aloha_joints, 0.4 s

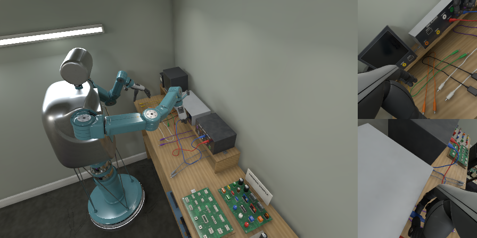R joints 85 7 -75 55 61 -100 144, 611 -86 942, 16 40 -90, -9 -90 -42, 0, tips 17 36 106, 20 56 108, 7 45 62. L joints 28 29 -10 141 27 -115 32, 415 240 986, 0 0 -100, -100 0 0, 96, tips 15 12 123, 21 -106 124, 4 -106 125. Torso joints 306. Base. Camera 220 -1002 1743, 29 73 -62, 92 -40 -4
[0.488, 0.513, -0.183, 2.468, 0.473, -2.012, 0.563, 1.00, 0.015, 0.012, 0.123, 0.021, -0.106, 0.124, 0.004, -0.106, 0.125, 1.489, 0.123, -1.313, 0.967, 1.057, -1.749, 2.512, 0.00, 0.017, 0.036, 0.106, 0.020, 0.056, 0.108, 0.007, 0.045, 0.062, 0.306, 0.000, 0.000, 0.000]

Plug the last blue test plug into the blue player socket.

[0.489, 0.513, -0.184, 2.464, 0.473, -2.011, 0.562, 1.00, 0.015, 0.012, 0.123, 0.021, -0.106, 0.124, 0.004, -0.106, 0.125, 1.494, 0.107, -1.313, 0.929, 1.054, -1.739, 2.493, 0.00, 0.021, 0.055, 0.093, 0.023, 0.037, 0.095, 0.007, 0.045, 0.062, 0.306, 0.000, 0.000, 0.000]
